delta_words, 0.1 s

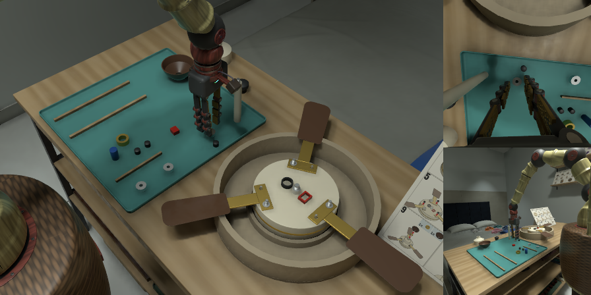R -38 813 825, 0 100 0, -63 0 -77, 35. Base. Camera 868, -1 74 67, 100 1 0

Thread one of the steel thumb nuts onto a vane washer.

R down 15 away 1 B500500500
